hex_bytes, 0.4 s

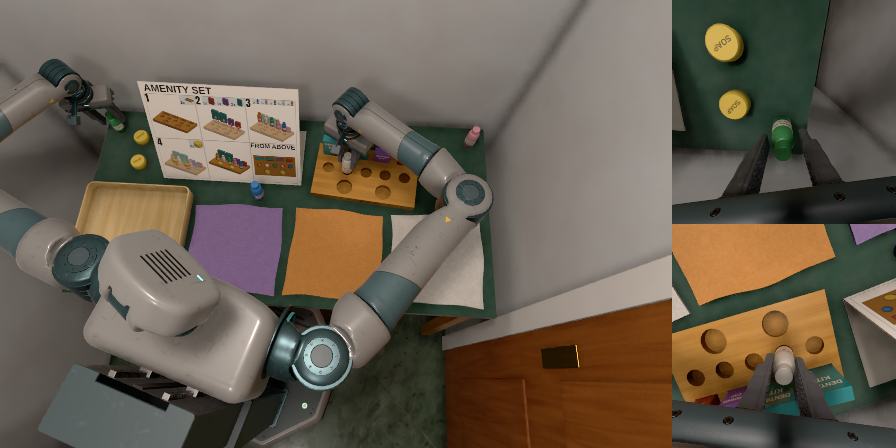R 36 1081 585, 0 100 0, -84 0 55, 31. L -688 1103 742, -3 98 20, -98 0 -17, 46. Base. Camera 1161, 0 94 34, 100 0 0

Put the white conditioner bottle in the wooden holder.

800800800800800800C727FD80280D800800800A3F800800800
